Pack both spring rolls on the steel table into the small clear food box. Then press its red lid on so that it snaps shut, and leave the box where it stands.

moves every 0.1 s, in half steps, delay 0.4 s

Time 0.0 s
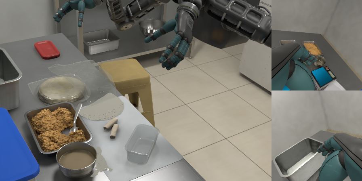C532 R436646612464564432410494543096t515488623i521606624m504606625r487607622e491677701 L521612484425562476464493593096t515512623i521394624m504394625r487393622e628611491

hold
B500500506
B500500521
B500500539
B500500554
B500500559
B500500554
B500500540
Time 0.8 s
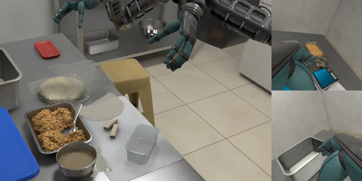C532 R437646604467564430408494538096t515488623i521606624m504606625r487607622e488677696 L528612480427562472460493591096t515512623i521394624m504394625r487393622e635611494

B500500520
hold
hold
hold
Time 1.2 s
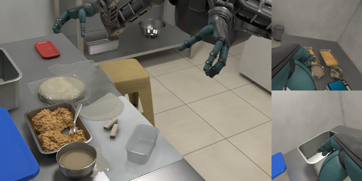C532 R442646583477564427403494525096t515488623i521606624m504606625r487607622e480677683 L549612474431562463448493585096t515512623i521394624m504394625r487393622e651611500

hold
hold
hold
Li498500500m500512501r500507501
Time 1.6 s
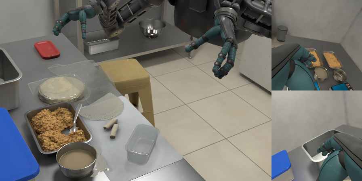C532 R443646581479564426403494523096t515488623i521606624m504606625r487607622e479677679 L552612473432562461446493584096t515512623i521394624m504394625r487393622e655611503

Li496500500m500543488r500533498
Li495500500m501558464r502561474
Lm502544455r502554453
Li498500500m502519466r504529451
Lr502507473
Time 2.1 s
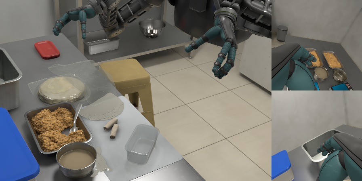C532 R443646581479564426403494523096t515488623i521606624m504606625r487607622e479677679 L552612473432562461446493584096t515512623i520394624m504401626r487398622e655611503

Lm500502493r500502492
Lm500501495r500500495
L495506505498504498500t500490501i500510501
L486520515494512490500t500488501i500511501
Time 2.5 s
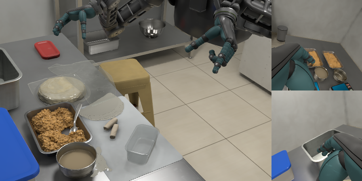C532 R443646581479564426403494523096t515488623i521606624m504606625r487607622e479677679 L552612473432562461446493584072t515512623i516395624m506455580r490459574e655611503

L478534526489522485500t500486501i500514501r500500499
L470544532486528480500t500488500i500513500
L470548534484530480500t500487500i500513500
L467550536484532478500t500487500i500512500
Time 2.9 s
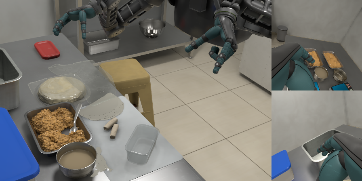C532 R443646581479564426403494523096t515488623i521606624m504606625r487607622e479677679 L551612474432563462447494585063t515507624i515401625m506457574r490460567e655611503

L467548536484532478500t500488500i500512500
L465548535484532478500t500490500i500505500
L467548536484532478500t500493500i500505500
L467550536484532478500t500498500
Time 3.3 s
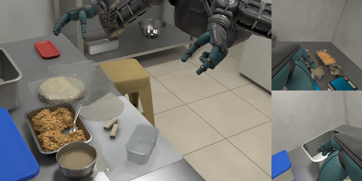C532 R443646581479564426403494523096t515488623i521606624m504606625r487607622e479677679 L546622480434569468465509593038t515491624i516418625m506457574r490460566e655613502

L467548536484532478500t500502500i499500500
L465550537486532479500t500496499i500505499m500500499r500500499e479500493
L465548537486532480500t500498500i500502500m500499500r500501500
L467548536484532480500t500496500i500504500r500500499
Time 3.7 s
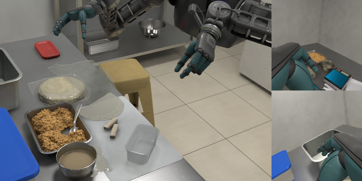C532 R443646581479564426403494523096t515488623i521606624m504606625r487607622e479677679 L539632488440576475489523597023t515479624i516426625m506457574r490460566e652615501

L467548536484532478500t500501500i500499500m500500501r500500501
L467548538484530478500t500501500
L465548537484530478500
L465550537484532478500
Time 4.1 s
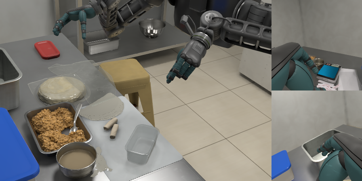C532 R443646581479564426403494523096t515488623i521606624m504606625r487607622e479678679 L532642495446582479514533593019t515477624i515429625m506456574r490460566e648616499

L465550537484532478500e465498490
L467548538486532479500
L467548538484532478500
L465550537484532478500
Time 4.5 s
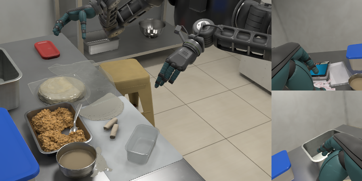C532 R443646581479564426403494523096t515488623i521606624m504606625r487607622e478678679 L527651502454587480536538585020t515478624i516429625m506457575r490460566e642616498

L465550539484530480500
L465548537486530480500
L467550538486532479500e449494499
L467550538484532478500
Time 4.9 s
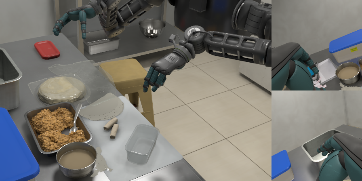C532 R443646581479564426403494523096t515488623i521606624m504606625r487607622e479677679 L520661510464591480560539570020t515478624i516428625m506457575r490460567e634617496

L467548540484532478500
L465548539484532478500
L465550539484530478500
L467550540484530478500
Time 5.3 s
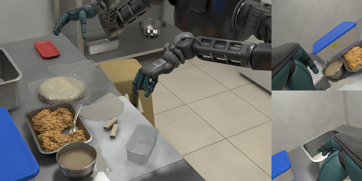C532 R443646581479564426403494523096t515488623i521606624m504606625r487607622e478678679 L513673518475594477581534547020t515478624i516428625m506457575r490460567e621617495

L467550540486532479500e433492514
L467550540486532480500
L467550538484532480500
L469552538484530478500
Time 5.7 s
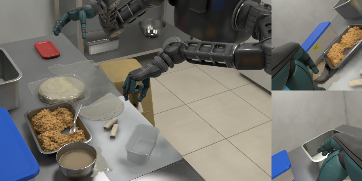C532 R443646581479564426403494523096t515488623i521606624m504606625r487607622e478678679 L507681525482594471593526528020t515478624i516428625m506457575r490460567e611617496

L470542534486528480500
L475536529489522485500
L483526521492516490500
hold
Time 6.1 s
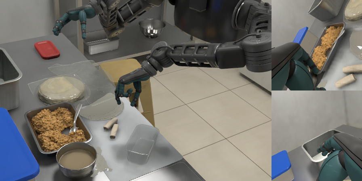C532 R443646581479564426403494523096t515488623i521606624m504606625r487607622e479677679 L499693533490593463599511501020t515478624i516428625m506457575r490460567e594616500

L499502504500502498500
hold
L500500500
L498502498
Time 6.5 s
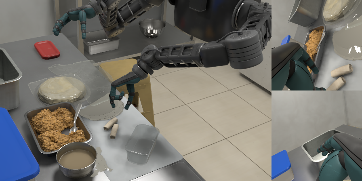C532 R443646581479564426403494523096t515488623i521606624m504606625r487607622e479677679 L495699538494591458599501487020t515478624i516428625m506457575r490460567e587617503

L495518493e495504503
L491538486500502500500
L484558480
L481566475500502500500
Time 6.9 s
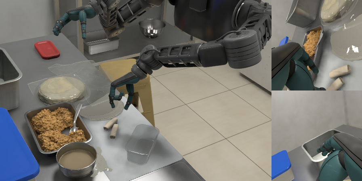C532 R443646581479564426403494523096t515488623i521606624m504606625r487607622e479677679 L495700539494591458599500486020t515478624i516428625m506457575r490460567e587617504

L485566474
L493556476e495528503
Re503496505 L496542481
L497530487
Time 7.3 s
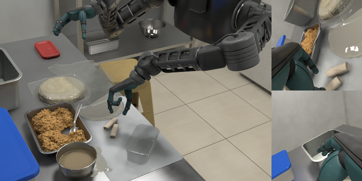C532 R443646581479564426403494523096t515488623i521606624m504606625r487607622e478678679 L493708535494591458599500486020t515478624i516428625m506457575r490460567e585623504

L498516491
L500508498
Li499500501
hold
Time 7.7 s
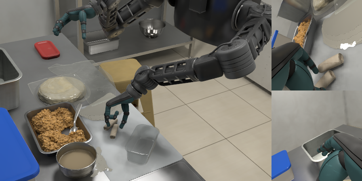C532 R443646581479564426403494523096t515488623i521606624m504606625r487607622e478678679 L491718531494591458599500485020t515478624i516428625m506457575r490460567e584627505

hold
L500502500t500490500i500506500
L500502498500502500500t500489500i500507500
Lt500493500i501507500
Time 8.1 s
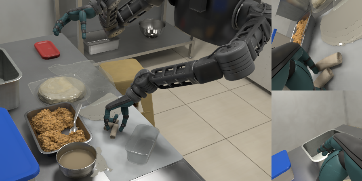C532 R443646581479564426403494523096t515488623i521606624m504606625r487607622e479677679 L491720530494591458599500485020t515478624i515428626m506457574r490460567e584628505

Lt500496500i501507500
Lt500498499i501505499m500500499r500500499
L500500500t500497499i500505498m500500497r500500497
Lt500496499i500505498
Li500504499m500500497r500500497
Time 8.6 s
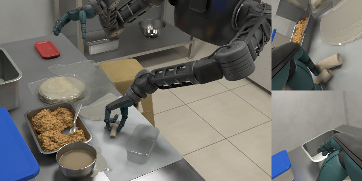C532 R443646581479564426403494523096t515488623i521606624m504606625r487607622e479677679 L491720530493591458599500484008t515469624i515435626m506457574r490460567e584628505

Lr500499498
Lm500500498
hold
Lr500500499
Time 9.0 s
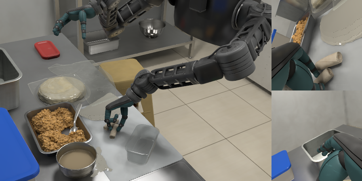C532 R443646581479564426403494523096t515488623i521606624m504606625r487607622e479677679 L491720530493591458599500484005t515468624i516439625m506457571r490460563e584628505

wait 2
L500482500500498502500
L502460500500496502500
L502434500500488508500
L502420498499480512500
L511414488498474516500e526474485
L523420472498470518500e534474485
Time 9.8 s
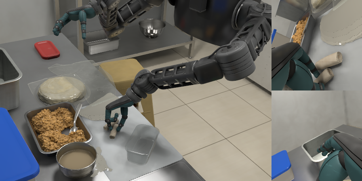C532 R443646581479564426403494523096t515488623i521606624m504606625r487607622e479677679 L491718530493591458599501485005t515468624i516440625m506456570r490459561e585626504

L540442449498470520500e552486479
L552466432496470518500e567498474
L563482420496470518500e577506474
L563490418498470518500e579510477
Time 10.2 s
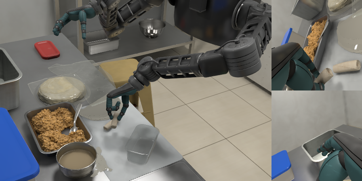C532 R443646581479564426403494523096t515488623i521606624m504606625r487607622e478678679 L492702529491590457600509499005t515468624i516440625m506456570r490459561e590621502

L563492418498472518500e576508482
L558490423498474516500
L549494435497478512500
L537496453498482510500
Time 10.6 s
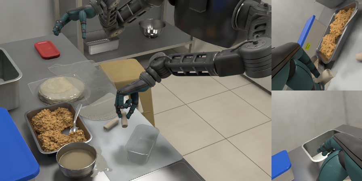C532 R443646581479564426403494523096t515488623i521606624m504606625r487607622e478678679 L503695515489587453595523520005t515468624i516440625m506456570r490459561e605622497

L520498474
hold
hold
hold
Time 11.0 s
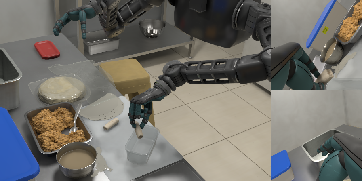C532 R443646581479564426403494523096t515488623i521606624m504606625r487607622e478678679 L515694500488586450588532535004t515468624i516440625m506456570r490459561e618623495

hold
L495520495
L492540490e485512501
L492560490
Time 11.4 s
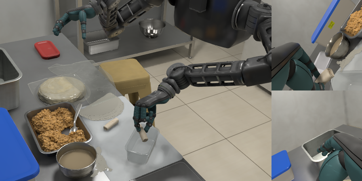C532 R443646581479564426403494523096t515488623i521606624m504606625r487607622e478678679 L516693498488585449586534537004t515468624i516440625m506456570r490459561e619624495

L495568493
L498572498
L500566500e483530504
L500554500
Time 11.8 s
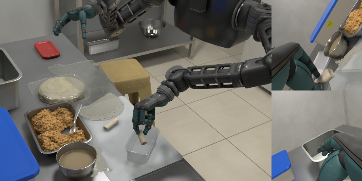C532 R443646581479564426403494523096t515488623i521606624m504606625r487607622e478677679 L515697497488585449586534537004t515468624i516440625m506456570r490459561e618625495

L500540500
L500530500
L500526500
L500516500
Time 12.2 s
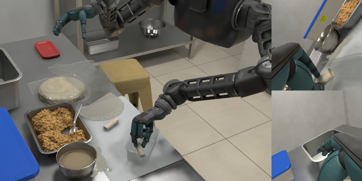C532 R443646581479564426403494523096t515488623i521606624m504606625r487607622e478678679 L515712497488585449587534537004t515468624i516440625m506456570r490459561e613633496

hold
hold
hold
Lt500498500i500502500
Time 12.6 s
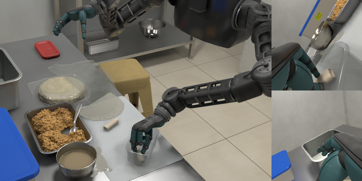C532 R443646581479564426403494523096t515488623i521606624m504606625r487607622e478678679 L515718497488585449587534537004t515468624i516440625m506456570r490459561e612636497

Lt500501500i500498500m500500502r500500502
Lt500504500i500495500m500501503r500501504
Lt500505500i500494500m500501503r500501504
Li499495500m500500502
Lm500499502
hold
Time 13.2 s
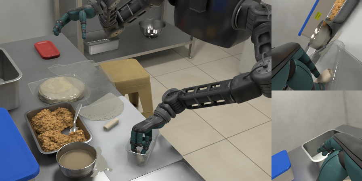C532 R443646581479564426403494523096t515488623i521606624m504606625r487607622e478678679 L515719497488585449587534537006t515469624i516438625m506457571r490459562e612636497

hold
hold
L500476500
L500446500e512470494
L500416500e518452492
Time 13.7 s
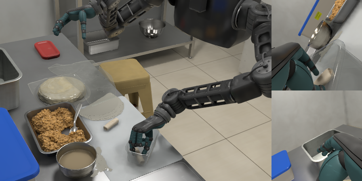C532 R443646581479564426403494523096t515488623i521606624m504606625r487607622e478678679 L515719497488585449586534537013t515473624i515433625m507456574r490460566e612636497

L499406504500502500500e520446492
L492414525499512496500
L483436549496524489500
L477466567495532487500
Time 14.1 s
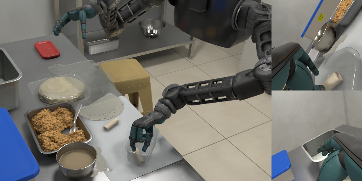C532 R443646581479564426403494523096t515488623i521606624m504606625r487607622e478677679 L515712497488585449586534537013t515473624i515433625m507456574r490460566e613634496

L473488574495536487500
L475502574497536487500e468484505
L473504574497536487500e462480506
L473504574495536487500e455478508
